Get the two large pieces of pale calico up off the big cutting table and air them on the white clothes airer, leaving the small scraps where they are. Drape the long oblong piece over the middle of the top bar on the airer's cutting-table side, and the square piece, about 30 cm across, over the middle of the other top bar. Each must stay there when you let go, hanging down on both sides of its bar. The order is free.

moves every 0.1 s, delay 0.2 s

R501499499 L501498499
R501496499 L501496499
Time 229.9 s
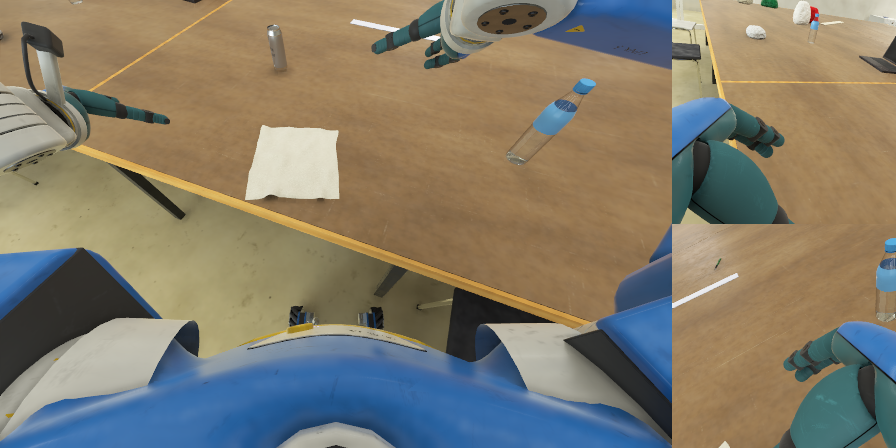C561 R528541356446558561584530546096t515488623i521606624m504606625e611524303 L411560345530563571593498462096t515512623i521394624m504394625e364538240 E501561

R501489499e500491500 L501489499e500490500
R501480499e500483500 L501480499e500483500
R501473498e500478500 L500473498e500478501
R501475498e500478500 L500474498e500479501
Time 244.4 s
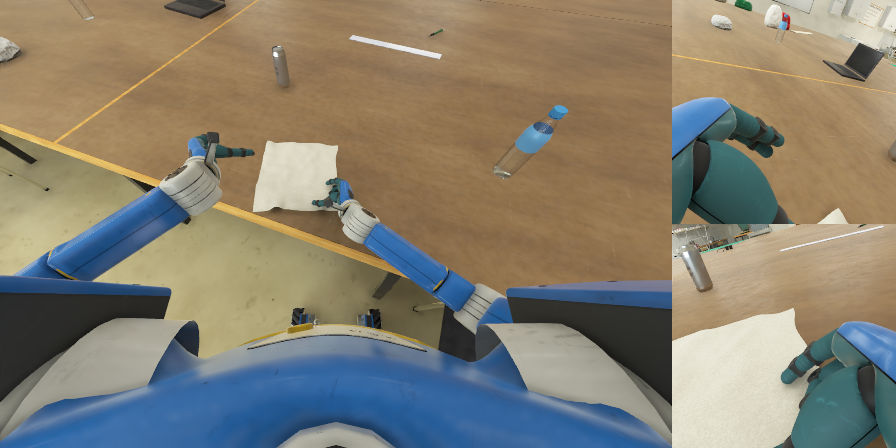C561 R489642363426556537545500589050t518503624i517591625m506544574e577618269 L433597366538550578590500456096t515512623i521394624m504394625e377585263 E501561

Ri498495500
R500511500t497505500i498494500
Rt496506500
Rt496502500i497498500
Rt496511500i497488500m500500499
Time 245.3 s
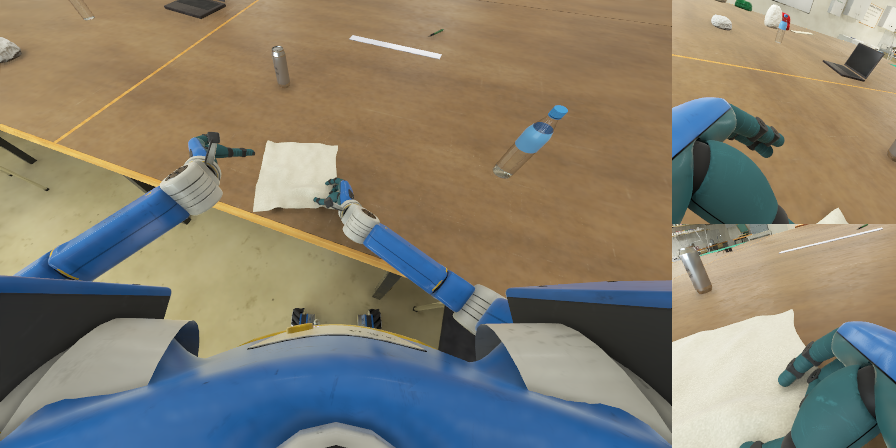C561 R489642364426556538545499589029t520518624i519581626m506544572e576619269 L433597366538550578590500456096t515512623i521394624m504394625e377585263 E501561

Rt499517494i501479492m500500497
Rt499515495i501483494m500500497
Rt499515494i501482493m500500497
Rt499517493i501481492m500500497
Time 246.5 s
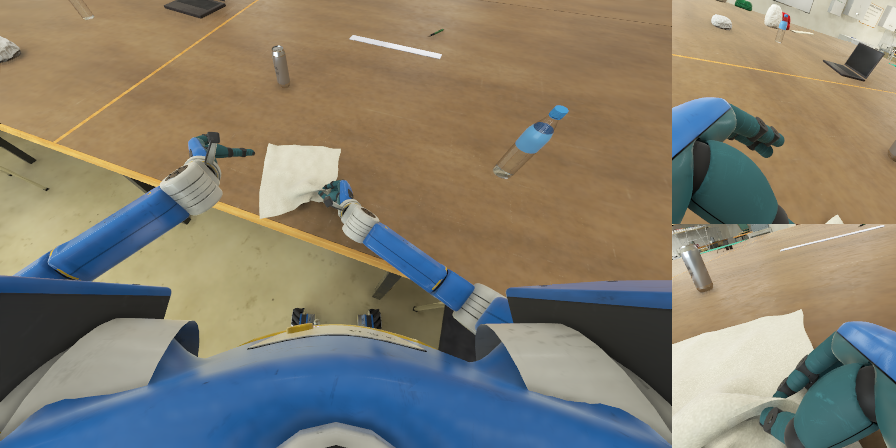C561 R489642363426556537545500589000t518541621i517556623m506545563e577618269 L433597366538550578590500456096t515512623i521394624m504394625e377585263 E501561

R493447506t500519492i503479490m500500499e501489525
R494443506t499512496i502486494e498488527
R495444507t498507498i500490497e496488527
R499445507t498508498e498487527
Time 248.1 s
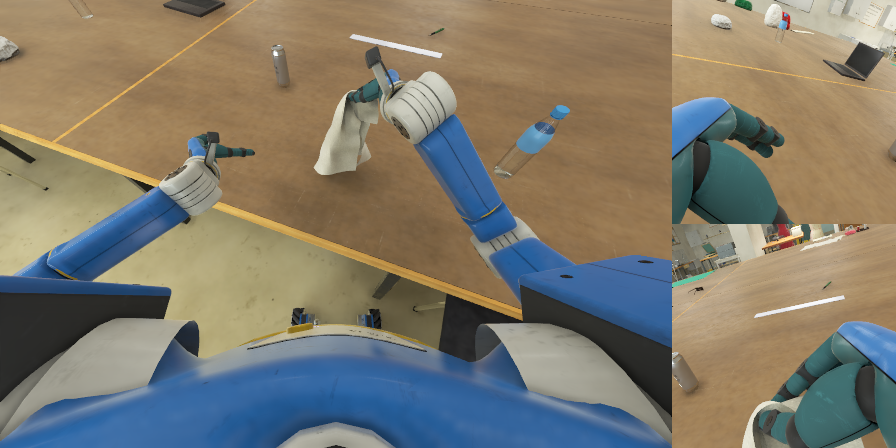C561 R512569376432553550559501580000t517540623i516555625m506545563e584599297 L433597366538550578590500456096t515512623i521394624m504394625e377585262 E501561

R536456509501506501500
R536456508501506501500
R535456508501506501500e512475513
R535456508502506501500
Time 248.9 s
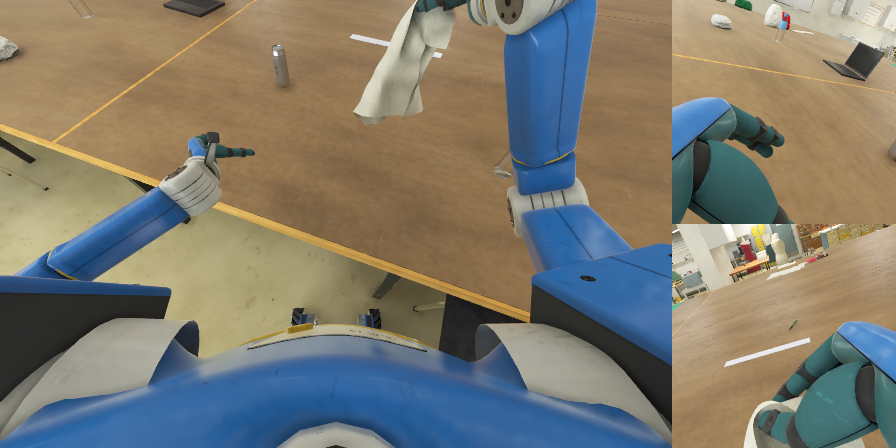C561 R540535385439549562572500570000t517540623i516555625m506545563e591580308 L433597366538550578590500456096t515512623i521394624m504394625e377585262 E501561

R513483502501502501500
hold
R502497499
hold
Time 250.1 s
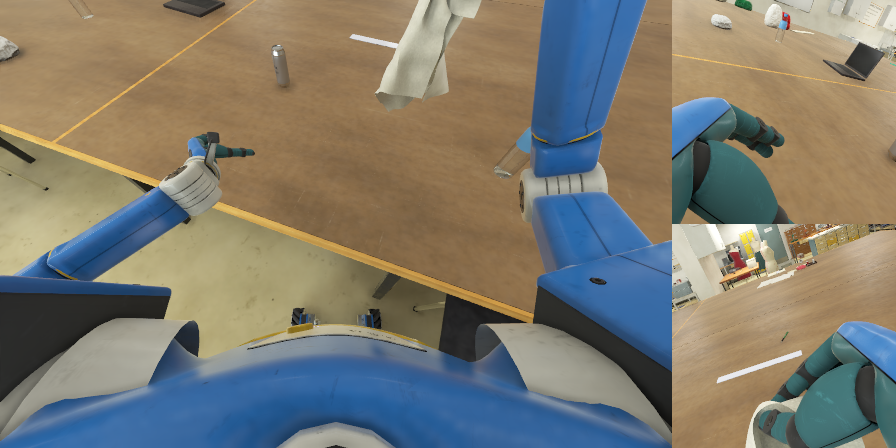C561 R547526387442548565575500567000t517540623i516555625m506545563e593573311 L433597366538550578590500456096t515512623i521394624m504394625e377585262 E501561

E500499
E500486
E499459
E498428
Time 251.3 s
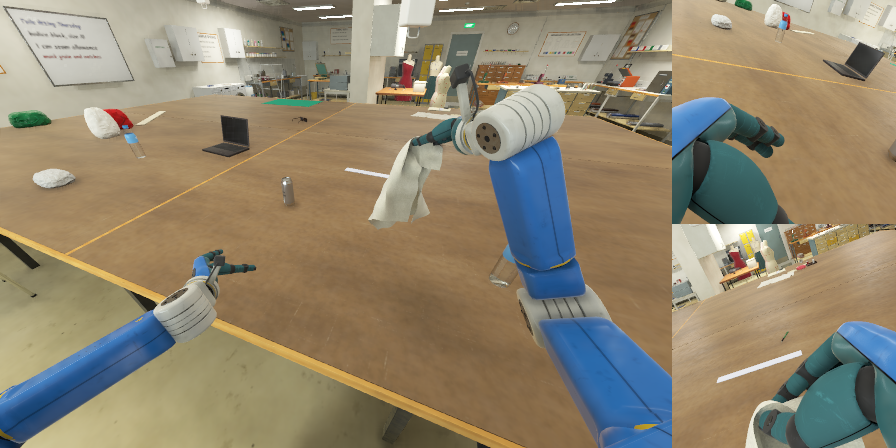C536 R546533380441548565574500567000t517540623i516555625m506545563e592580305 L432604358537550578590500457096t515512623i521394624m504394625e376592253 E500536

hold
hold
hold
hold
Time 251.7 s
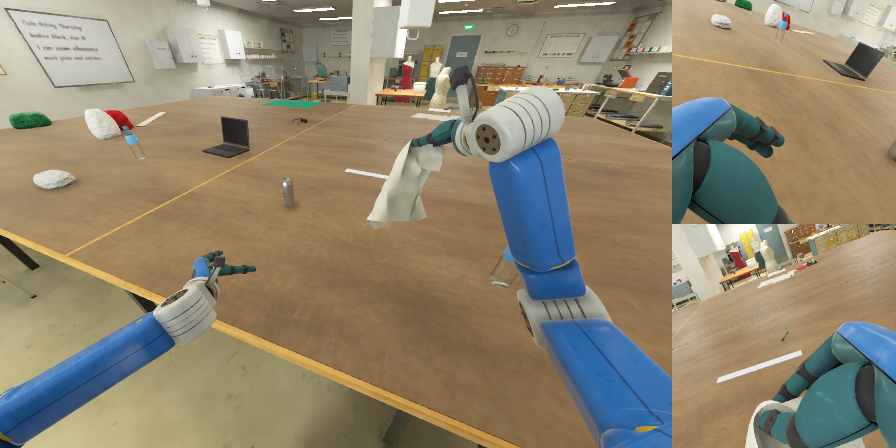C536 R546533380441548565574500567000t517540623i516555625m506545563e592580305 L432604358537550578590500457096t515512623i521394624m504394625e376592253 E500536

hold
hold
hold
hold
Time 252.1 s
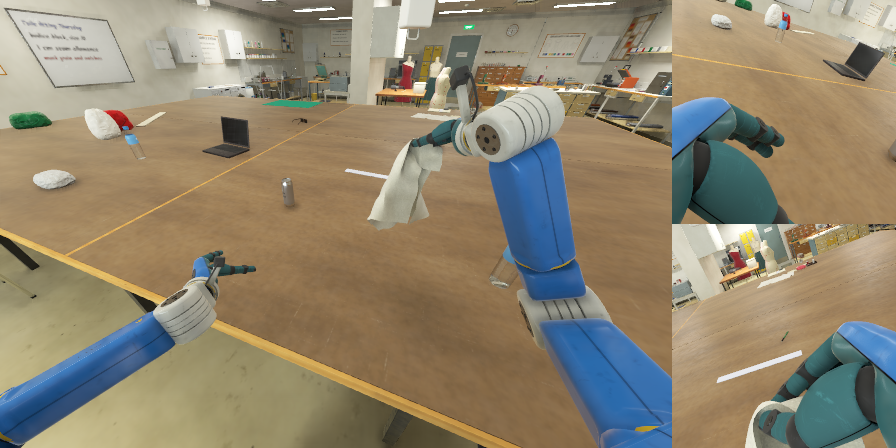C536 R546533380441548565574500567000t517540623i516555625m506545563e592580305 L432604358537550578590500457096t515512623i521394624m504394625e376592253 E500536

hold
hold
hold
hold
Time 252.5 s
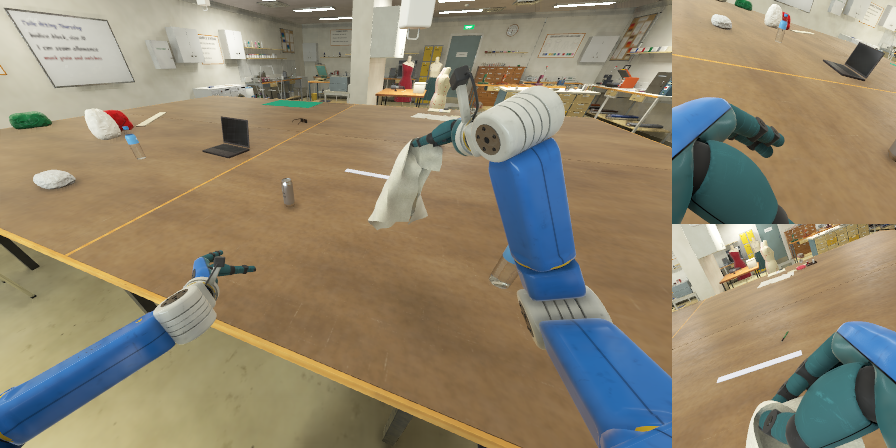C536 R546533380441548565574500567000t517540623i516555625m506545563e592580305 L432604358537550578590500457096t515512623i521394624m504394625e376592253 E500536

hold
hold
B497502497
B491506491
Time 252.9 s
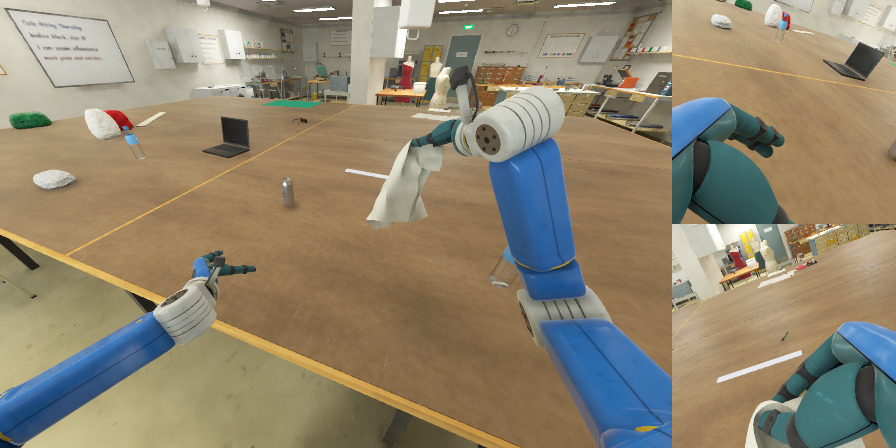C536 R546533380441548565574500567000t517540623i516555625m506545563e592580305 L432604358537550578590500457096t515512623i521394624m504394625e377592253 E500536

B483511482
R498497495 B475517473
B467523465
B460528458
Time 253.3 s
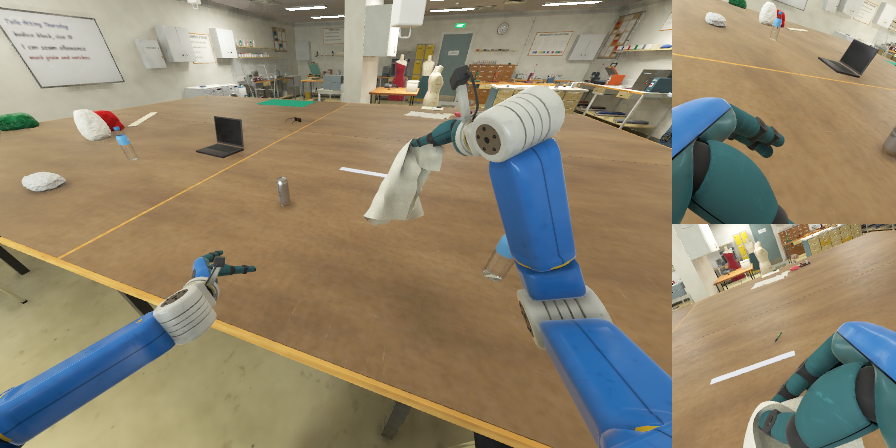C536 R546533380441548565574501567000t517540623i516555625m506545563e591580306 L431604357537550578590500457096t515512623i521394624m504394625e376592252 E500536

B454532451
B449535446
B445538441
B443540438
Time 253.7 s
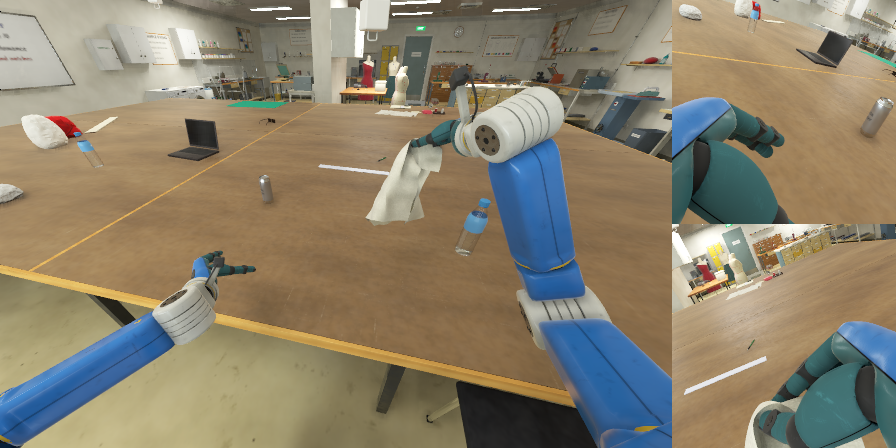C536 R545533380441548565574500567000t517540623i516555625m506545563e591580309 L431604358537550578590500457096t515512623i521394624m504394625e377592253 E500536

Rt500511496 B442542437
B440543436
B441542437
B444540439
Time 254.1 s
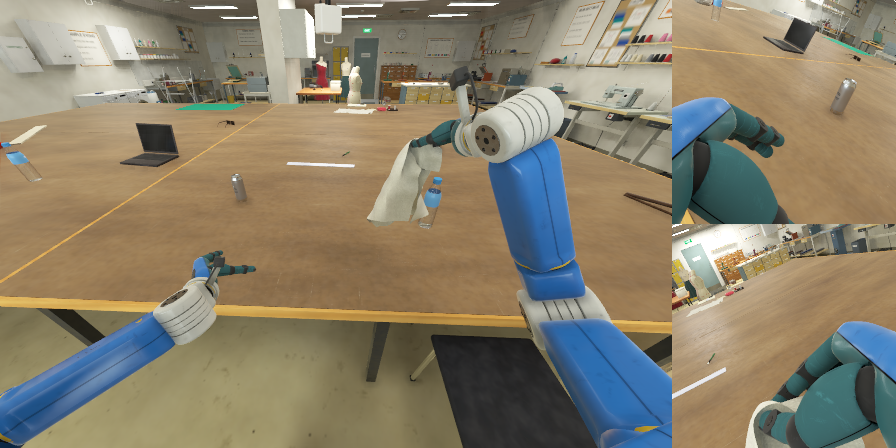C536 R545533380441548565574501567000t517540623i516555625m506545563e591580310 L431604358537550578590500457096t515512623i521394624m504394625e377592254 E500536

B447537443
B451534447
B457530453
B464525461
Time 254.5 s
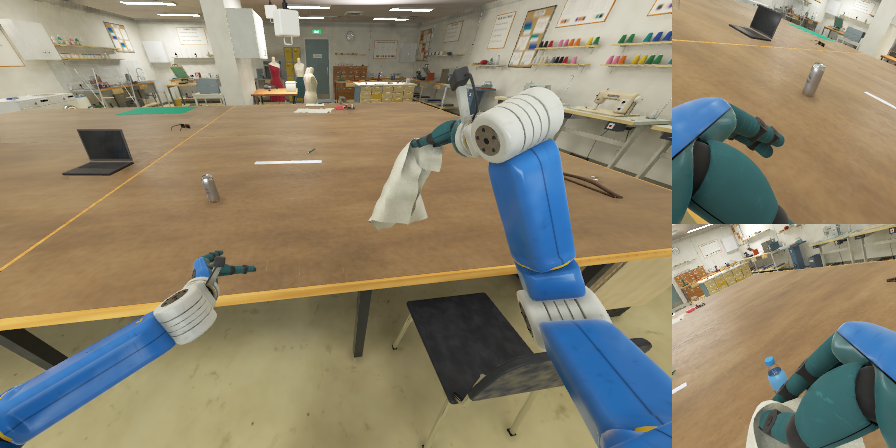C536 R546533380441548565574500567000t517540623i516555625m506545563e592580310 L432604358537550578590500457096t515512623i521394624m504394625e377592254 E500536

B470520468
B477515476
B486509485
hold
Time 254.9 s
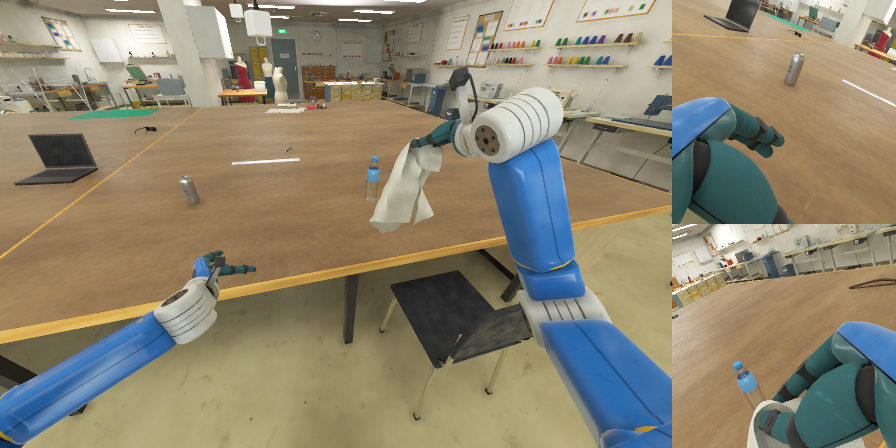C536 R546533380441548565574500567000t517540623i516555625m506545563e593580307 L432604358537550578590500457096t515512623i521394624m504394625e378592254 E500536

B499499495
B499496488
B498493479
B498489471
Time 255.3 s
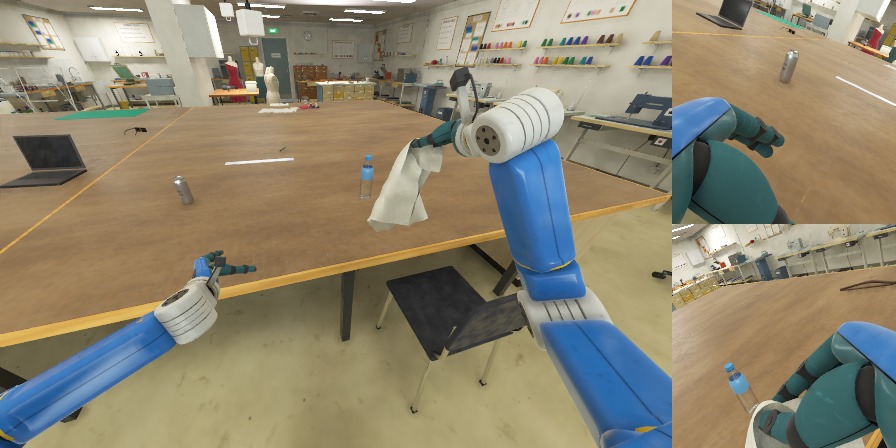C536 R546533380441548565574500567000t517540623i516555625m506545563e593580305 L432604358538550578590500457096t515512623i521394624m504394625e377592253 E500536

B497486463
B496484455
B494482447
B494480440
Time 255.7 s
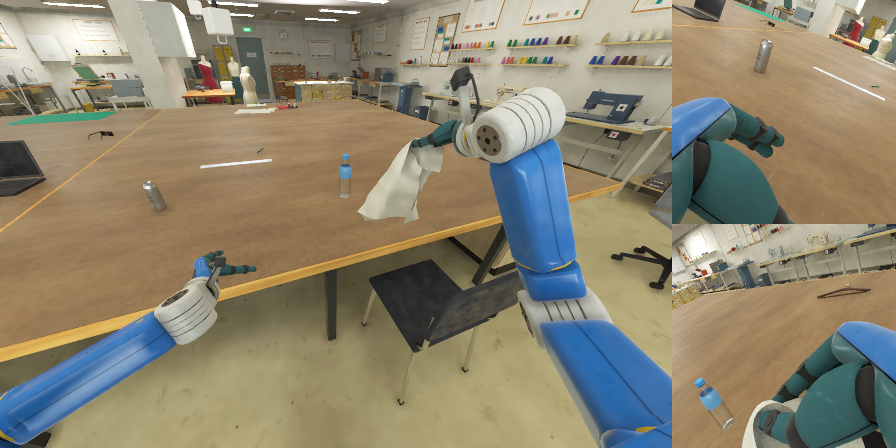C536 R546533380441548565574500567000t517540623i516555625m506545563e591580306 L432604358538550578590500457096t515512623i521394624m504394625e376592252 E500536

R502498497500500500500 B493477434
B492475428
B492474424
B491473420
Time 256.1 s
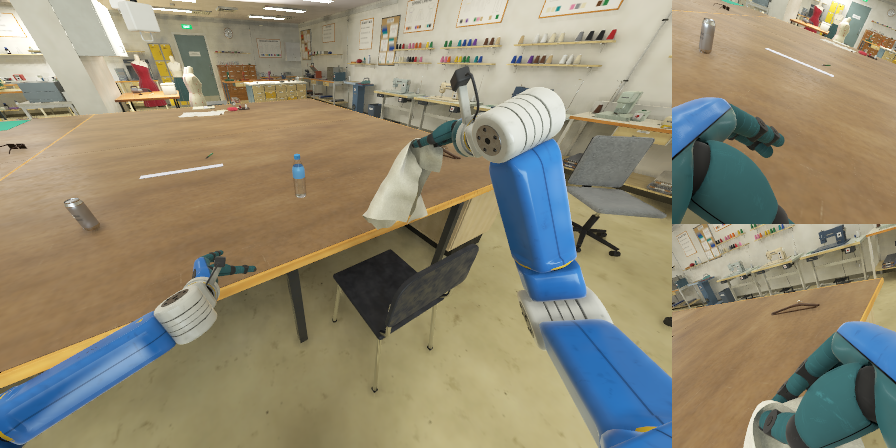C536 R546533380441548565574500567000t517540623i516555625m506545563e590580307 L432604358538550578590500457096t515512623i521394624m504394625e375592250 E500536

B491472417
B490471414
Rt500512495i503486494 B491471414
Rt500511496i502487495 B490470412
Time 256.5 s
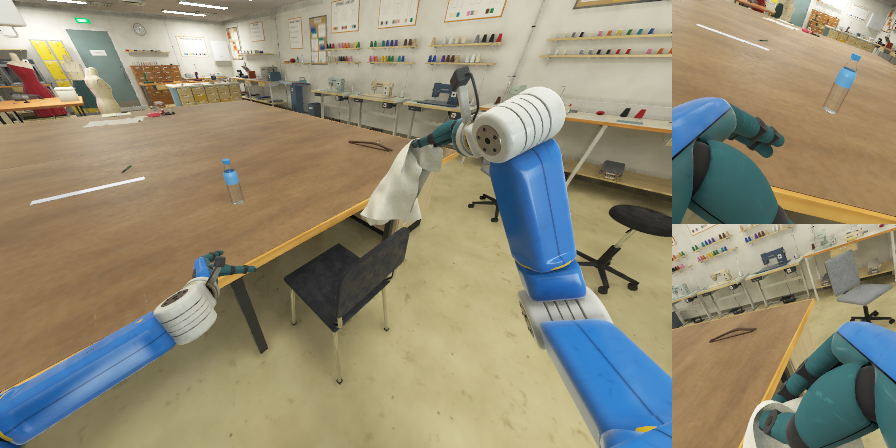C536 R546533380441548565574500567000t517540623i516555625m506545563e588580307 L432604358537550578590500457096t515512623i521394624m504394625e374592250 E500536

R501498498t500512495i503486494 B490470414
Rt500511496i502487495 B490471415
Rt500514495i503484494 B491472417
Rt500512495i502486494 B491473420
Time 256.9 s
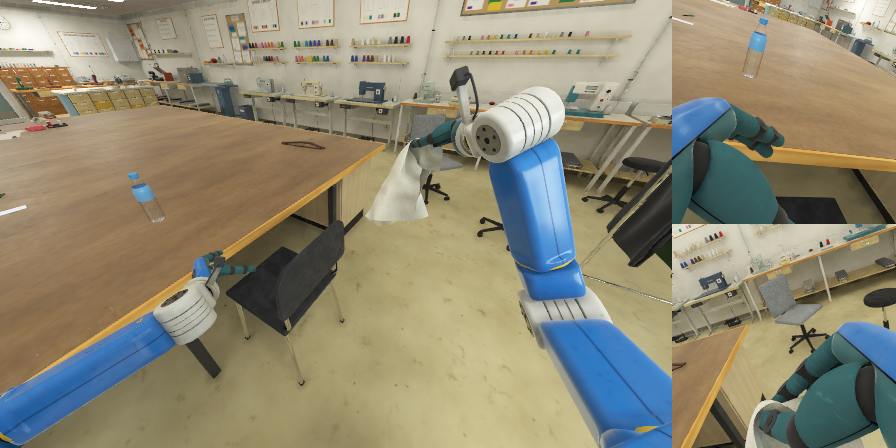C536 R546533380441548564574500567000t517540623i517555625m506545563e588580307 L432604358537550578590500457096t515512623i521394624m504394625e374592249 E500536

Ri502485494 B492474425
Rt499511496i501487494 B492476429
Rt499513496i501485494 B493478434
B494479440
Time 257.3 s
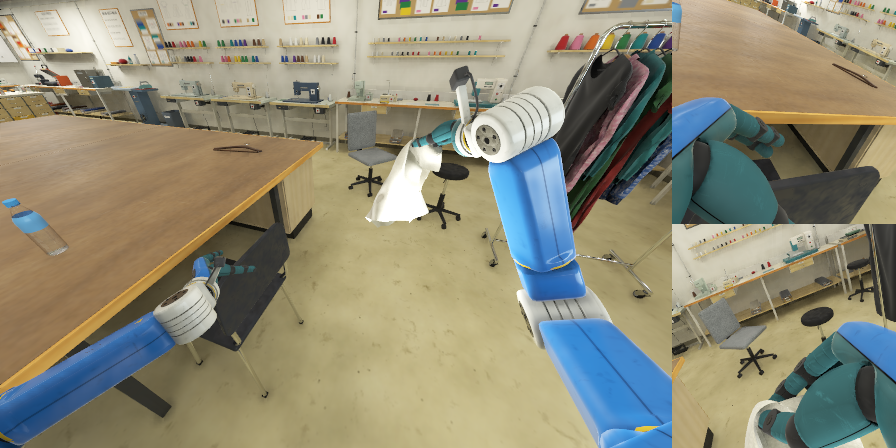C536 R546533380441548565574500567000t518540623i518555625m506545563e588580307 L431604358537550578590500457096t515512623i521394624m504394625e374592250 E500536

Rt500513495 B495482447
Rt500513495 B495485455
Rt500511495i502485494 B496487462
Rt500513495i502484493 B498489471
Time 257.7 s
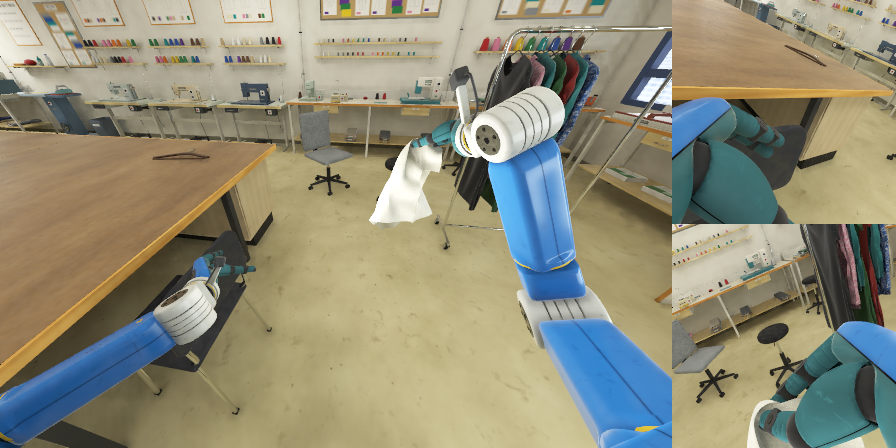C536 R546533380441548565574501567000t517541623i517556625m506545563e589580306 L431604358537550578590500457096t515512623i521394624m504394625e374592251 E500536

Rt501516493i503481491 B498493479
Rt501513495i503484494 B499496488
Rt500512496i502486495
hold
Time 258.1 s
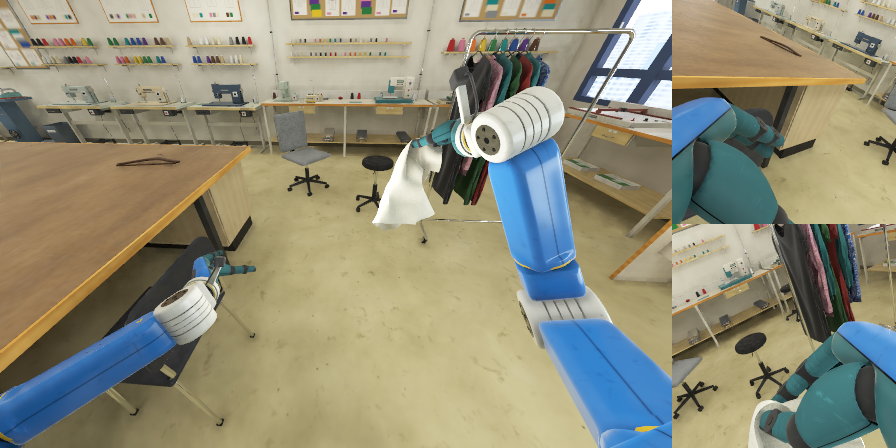C536 R546533380441548565574501567000t517541623i517555625m506545563e590580305 L431604358537550578590500457096t515512623i521394624m504394625e375592253 E500536

hold
Ri503485494
hold
hold
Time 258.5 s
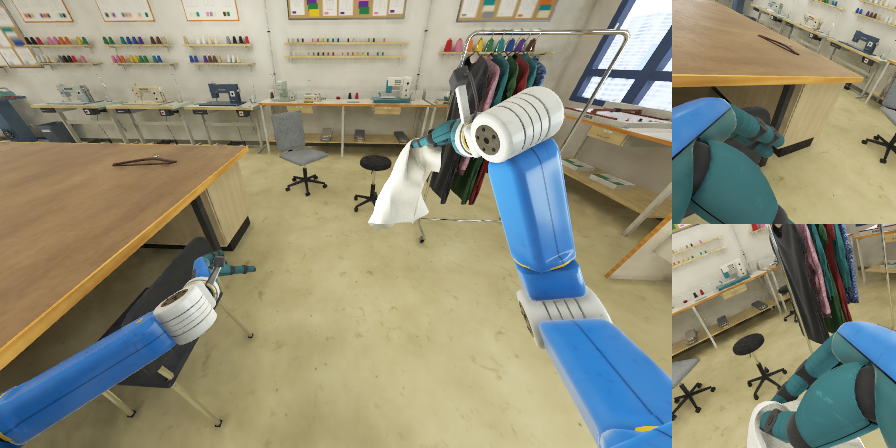C536 R546533380441548565574500567000t516541623i516556625m506545563e592580305 L432604358537550578590500457096t515512623i521394624m504394625e377592253 E500536

hold
hold
hold
hold
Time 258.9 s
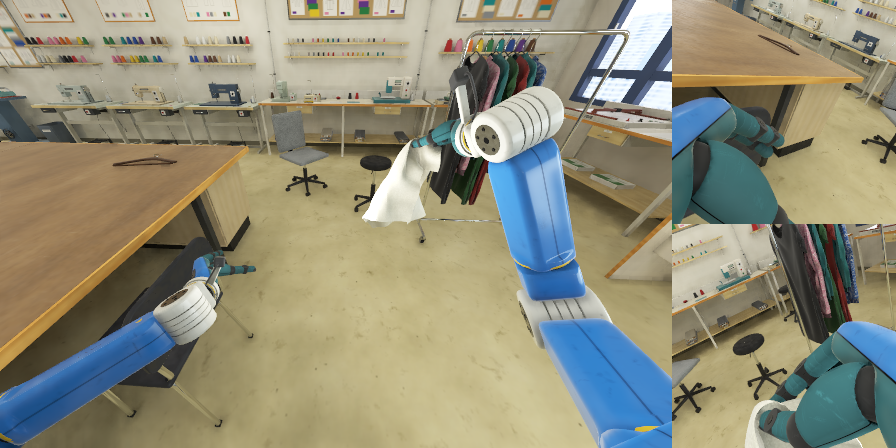C536 R546533380441548565574500567000t517541623i517556626m506545563e592580305 L432604358537550578590500457096t515512623i521394624m504394625e376592253 E500536

hold
hold
hold
hold
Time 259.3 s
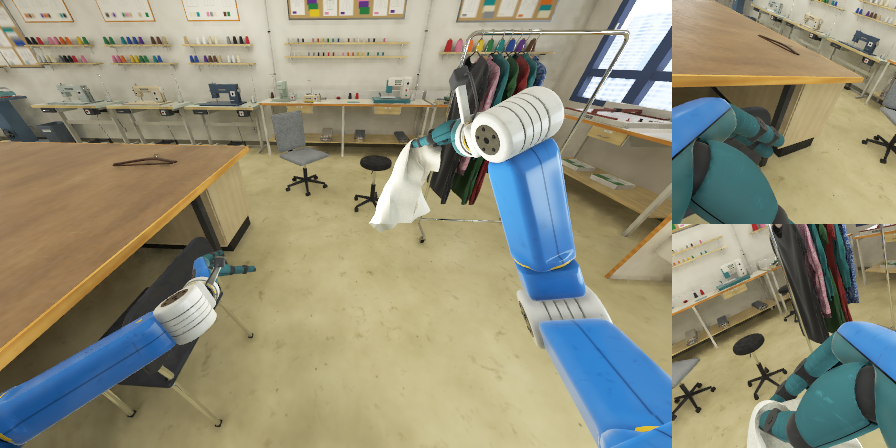C536 R546533380441548565574500567000t517541623i517556626m506545563e592580305 L432604358537550578590500457096t515512623i521394624m504394625e377592253 E500536

hold
hold
hold
hold
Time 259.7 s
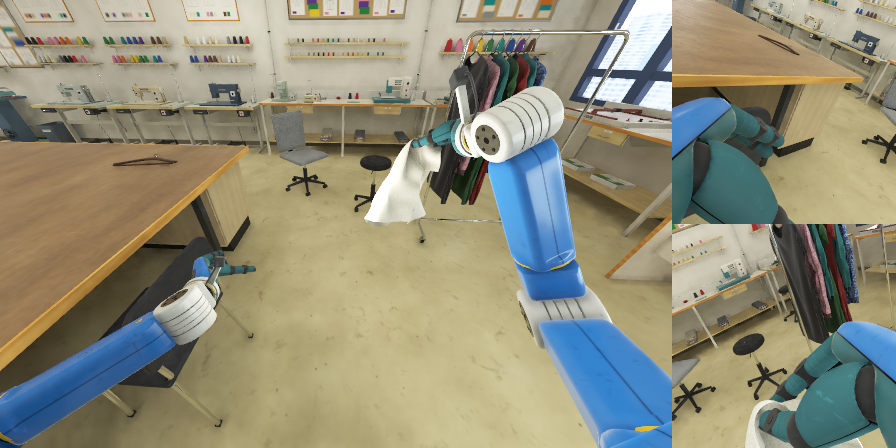C536 R546533380441548565574500567000t517541623i517556626m506545563e592580305 L432604358537550578590500457096t515512623i521394624m504394625e376592253 E500536

hold
hold
hold
hold
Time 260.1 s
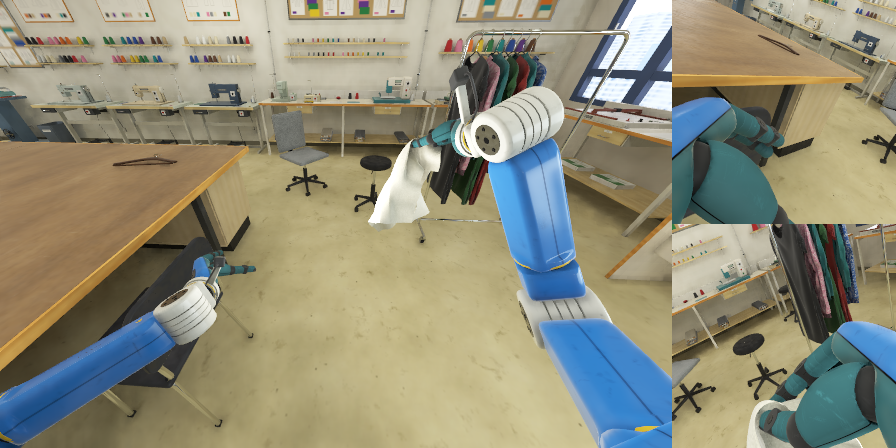C536 R546533380441548565574500567000t517541623i517556626m506545563e592580305 L432604358537550578590500457096t515512623i521394624m504394625e376592253 E500536

hold
hold
hold
hold
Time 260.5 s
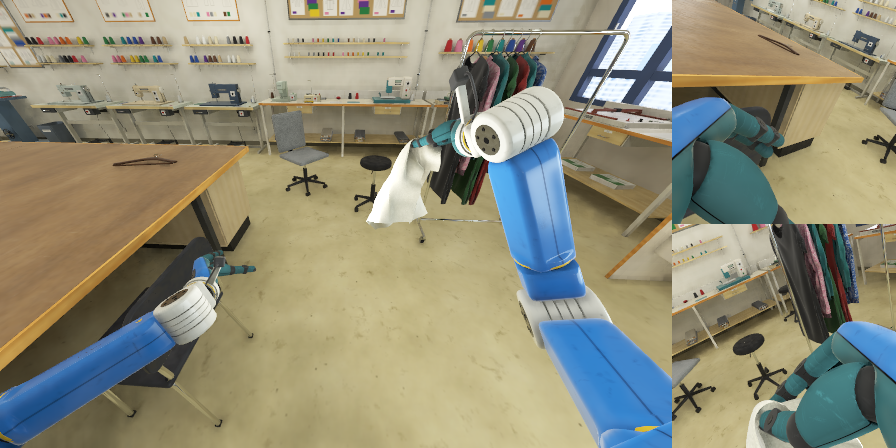C536 R546533380441548565574500567000t517541623i517556626m506545563e592580305 L432604358537550578590500457096t515512623i521394624m504394625e377592253 E500536

hold
hold
hold
hold
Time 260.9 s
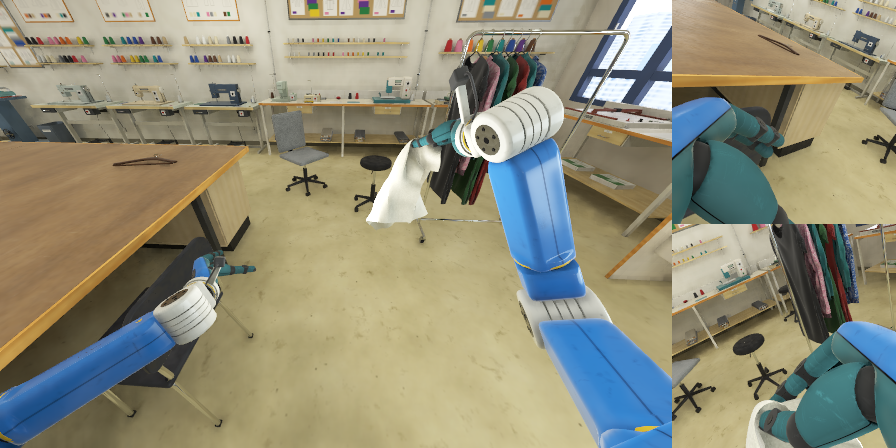C536 R546533380441548565574500567000t517541623i517556626m506545563e592580305 L432604358537550578590500457096t515512623i521394624m504394625e377592253 E500536

hold
hold
hold
hold
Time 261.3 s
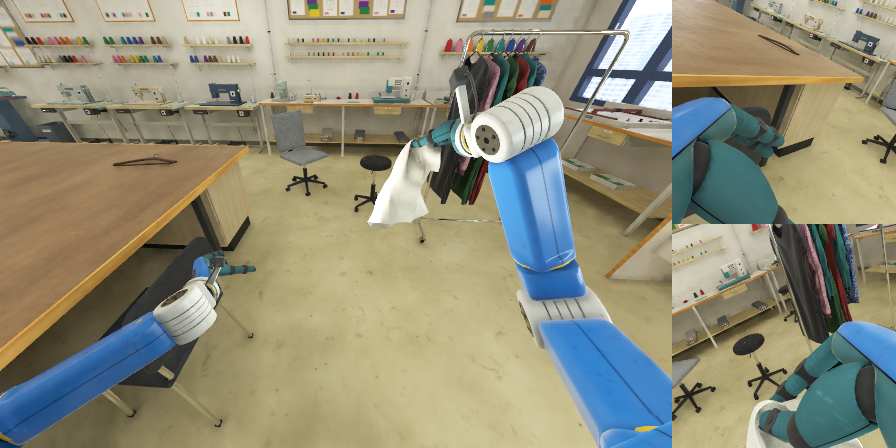C536 R546533380441548565574500567000t517541623i517556626m506545563e592580305 L432604358537550578590500457096t515512623i521394624m504394625e377592253 E500536

hold
hold
hold
hold
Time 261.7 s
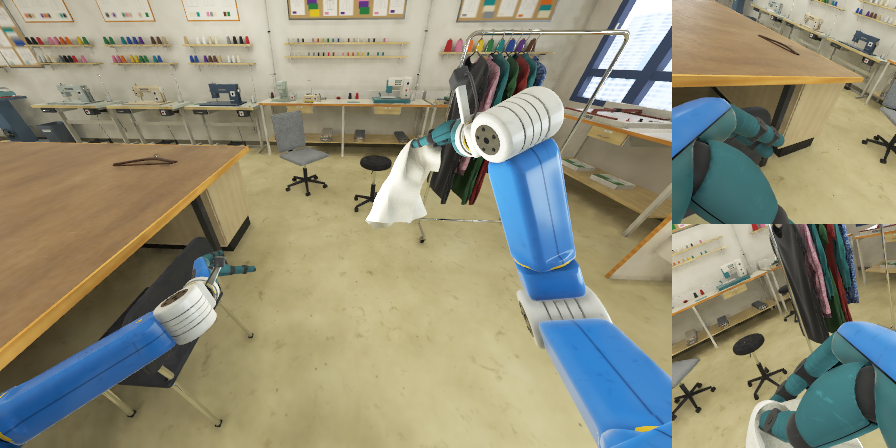C536 R546533380441548565574500567000t517541623i517556626m506545563e592580305 L432604358537550578590500457096t515512623i521394624m504394625e377592253 E500536

hold
hold
hold
hold
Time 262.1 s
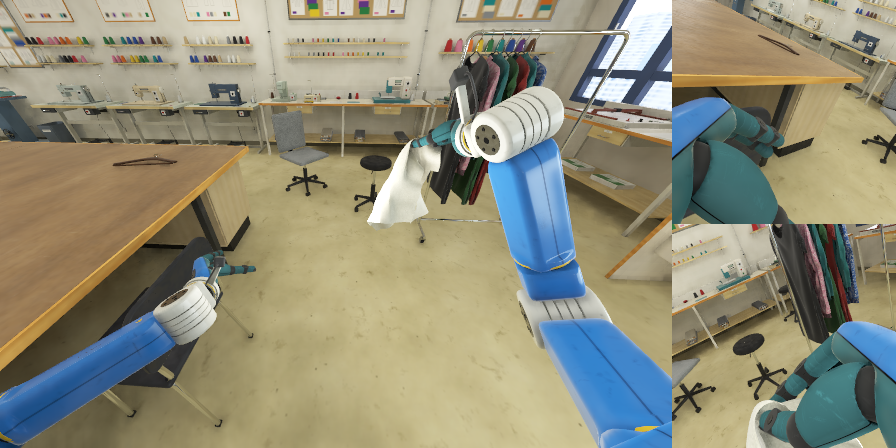C536 R546533380441548565574500567000t517541623i517556626m506545563e592580305 L432604358537550578590500457096t515512623i521394624m504394625e377592253 E500536

hold
hold
hold
hold
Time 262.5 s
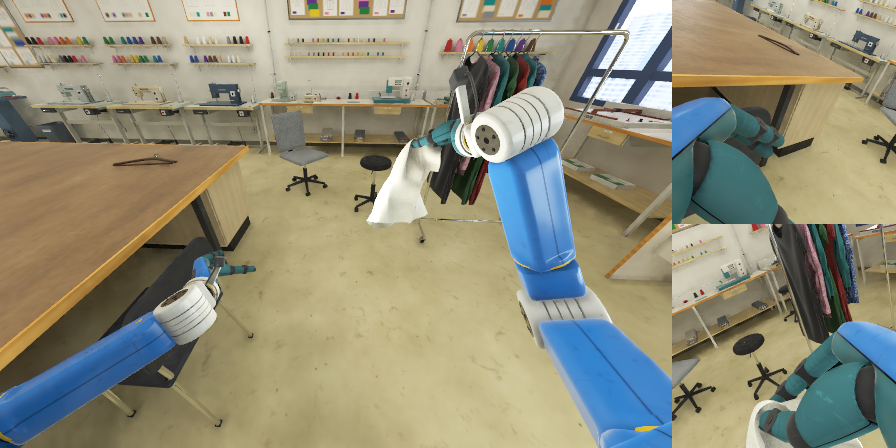C536 R546533380441548565574500567000t517541623i517556626m506545563e592580305 L432604358537550578590500457096t515512623i521394624m504394625e377592253 E500536

hold
B501500500
B504500500
B509500500
B514500501
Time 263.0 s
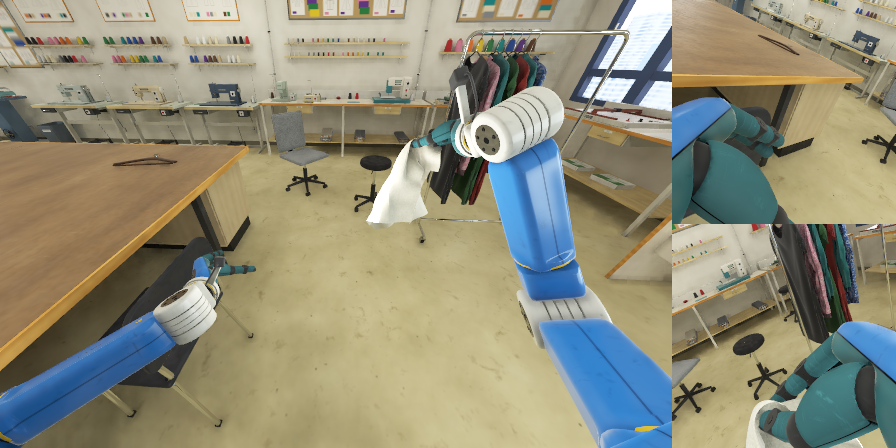C536 R546533380441548565574500567000t517541623i517556626m506545563e592580305 L432604358537550578590500457096t515512623i521394624m504394625e377592253 E500536

B519500501
B524499501
B529499502
B533499502
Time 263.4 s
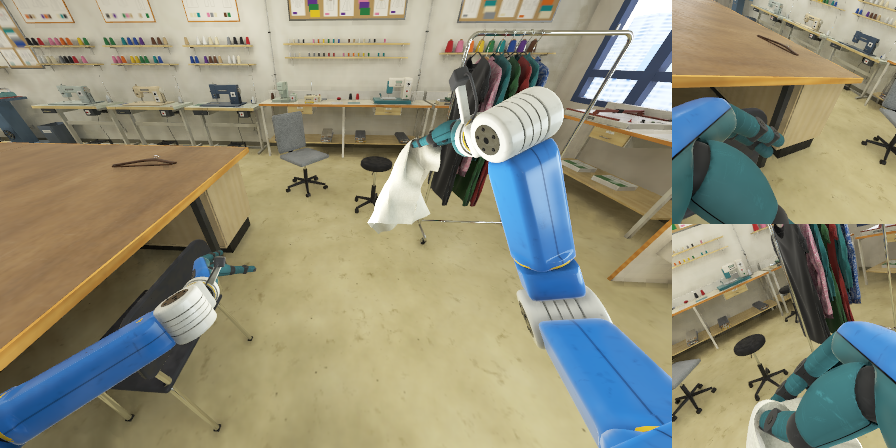C536 R546533380441548565574500567000t517541623i517556626m506545563e592580305 L432604358537550578590500457096t515512623i521394624m504394625e377592254 E500536

B537500502
B541500502
B545499503
B549499503
